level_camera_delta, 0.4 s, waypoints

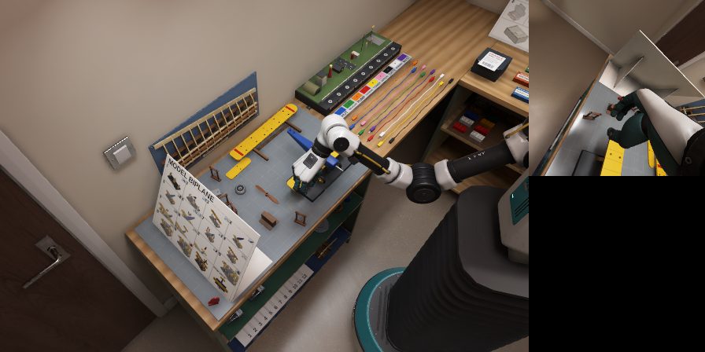R 100 1034 663, 0 100 3, -77 1 -64, 21, tips 15 29 124, 23 65 125, 6 65 125, -10 40 66, -21 39 59. Base. Camera 2071, -3 82 57, 100 4 0

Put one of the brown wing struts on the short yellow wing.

R480577458497458498501t500500500i500500500m500500500r500500500l501500499 B500500500
